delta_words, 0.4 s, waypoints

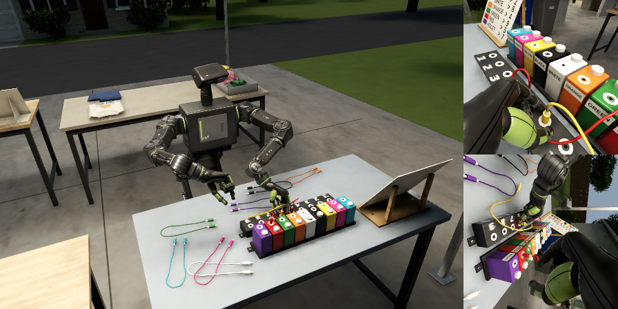R -40 718 943, 50 72 -49, 70 -1 71, 12, tips 15 28 124, 15 66 125, 7 43 74, -10 40 66, -22 39 59. L 181 881 1054, 3 75 -66, -100 0 -4, 13, tips 16 -27 125, 15 -67 126, 6 -43 74, -10 -40 66, -21 -39 59. Base. Camera 935, -2 49 87, 100 4 0

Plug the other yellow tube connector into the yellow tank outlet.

R right 0 tipaway 0 close 1t500500499i500500500m500500500r500501500l501500499 L left 2 up 19 away 21 tipaway 1 cw 6 close 2t499500500i499500499m500500500r500500500l500500500 B500500500
